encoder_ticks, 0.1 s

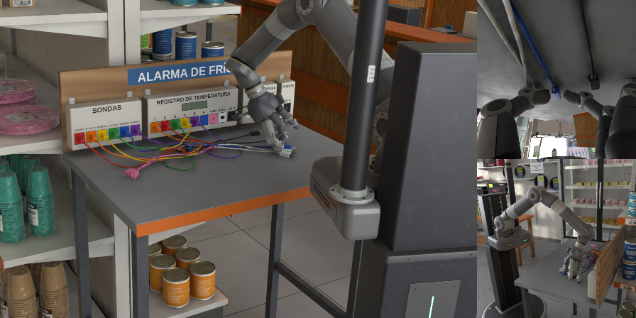R joints -19 51 3 79 -50 87 34, 618 106 14, -18 -46 -87, 91 -41 3, 21, tips 0 -22 156, 30 123 159, 0 22 160, -30 122 159. Torso joints 728. Camera -1175 637 687, 91 -20 -36, -20 -98 4
1831,2627,2084,2950,1476,3034,2430,21,0,-22,156,30,123,159,0,22,160,-30,122,159,728

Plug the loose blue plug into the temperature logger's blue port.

1831,2635,2083,2950,1477,3024,2438,22,0,-24,158,30,125,157,0,22,160,-30,125,157,727
